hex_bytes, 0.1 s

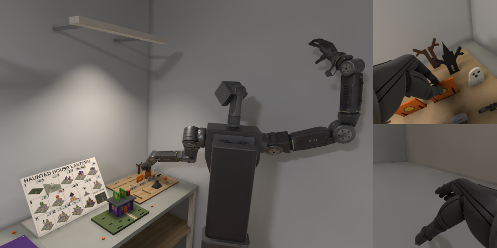R 622 -142 1185, -16 6 99, -45 -89 -2, 81, tips 13 -10 103, 18 89 104, 3 90 105, -11 90 102, -24 88 86. L -257 750 1678, 10 96 27, 87 5 -50, 0, tips 13 -32 104, 14 -45 106, 5 -37 59, -8 -33 53, -18 -33 48. Base. Camera 818, 1 21 98, 100 -6 0

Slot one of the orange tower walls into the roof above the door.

80080080080080080000080080080080080080080080080080080080080080080081A7FD74E80A824802FEB8008008008008008008008008008018017EE800800800800800800
